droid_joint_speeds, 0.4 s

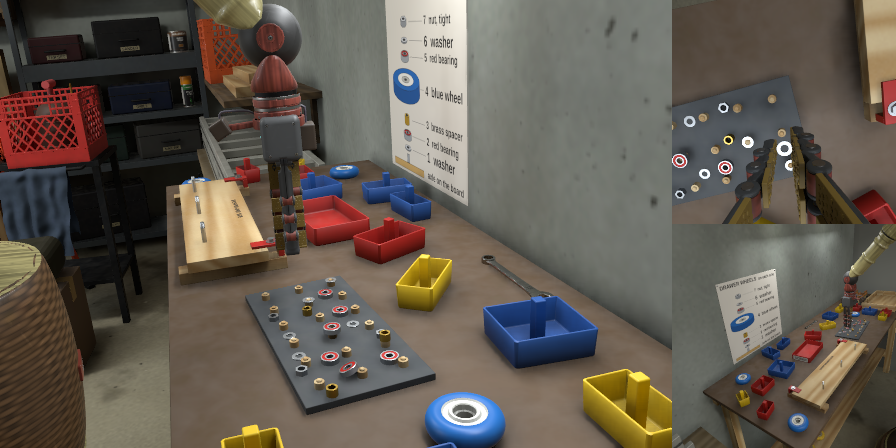R joints 17 10 27 103 0 41 -1, 519 -150 92, 0 -1 -100, 27 96 -1, 15. Torso joints 207. Base. Camera 274 -959 387, 35 88 -31, 92 -39 -7

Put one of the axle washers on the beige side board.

[-0.26, -0.30, -0.08, 0.17, 0.01, 0.20, 0.31, 0.91, 0.000, 0.000, 0.000, 0.000]
